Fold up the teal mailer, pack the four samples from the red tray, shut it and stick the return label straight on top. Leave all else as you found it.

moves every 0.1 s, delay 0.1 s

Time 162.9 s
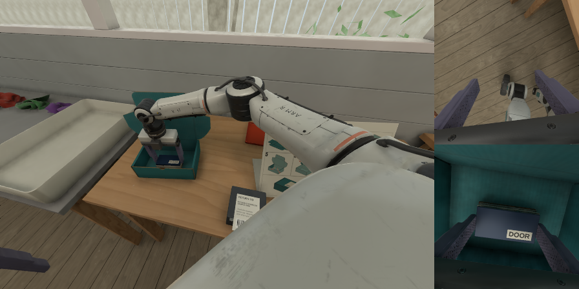C545 R444625351500600507600500496105e514538329 L401593245500600500553500585100e376521174 E464545

hold
R500500500500500500519 L486497506502503503500
R500498500 L471495512505507506500
R500489500 L461493515507509508500
R500477500e502484502 L455492517508510510500
R501467500 L452491519509511510500
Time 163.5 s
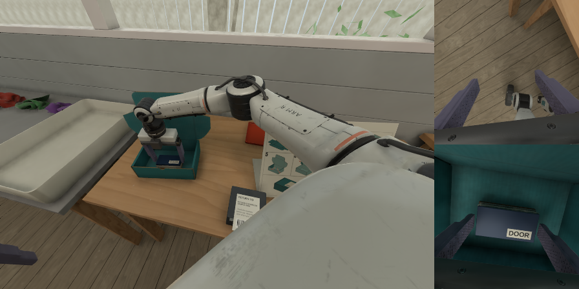C545 R443621351500600507600500496124e515535329 L388591250491599508562499578100e376522171 E464545

R505461498501500500500 L454491519508511510500
R513462494502500500500 L464493515507509508500
R523467490504499500500 L476495510505506506500
R533472486504498499500 L487497505
R539476484504496499500
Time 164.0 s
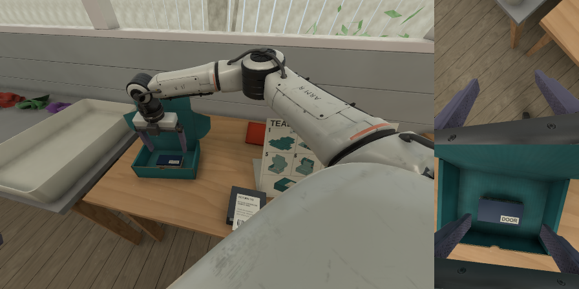C545 R451602347500599512600501497124e527522333 L369587258480595523574500567100e377524168 E464545

R543482483503493500500 L500500500500500501500
R545487483502492500500
R546489482501492499500
R546489482502491499500
R546490482502491499500e547495496
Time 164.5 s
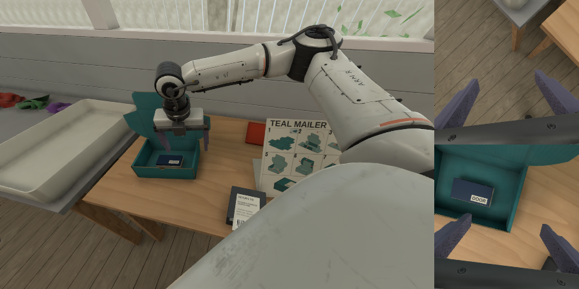C545 R475593338497598518599501510124e553516335 L368587258479595523574500567100e377524168 E464545

R546490483501491499500e547497493
R538492486501492499500e539499492
R528495489501494499500e529501493
R515497494e515500496
R505499498
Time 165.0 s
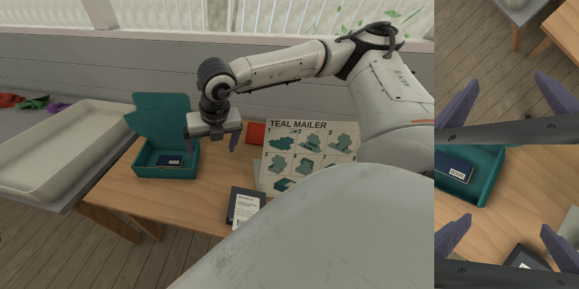C545 R494589330494598521597501524124e572516331 L368587258479595523574500567100e377524168 E464545

hold
hold
B500500501
B500500506
B500500516
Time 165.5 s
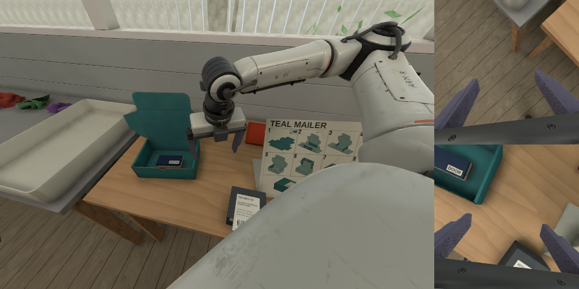C545 R495588330495598520597500524124e571516332 L368587258479595523574500567100e377524167 E464545

B500500528
R499500500 L499500499 B500500539
B500500549
R499500500 B500500558
L500500499 B500500565
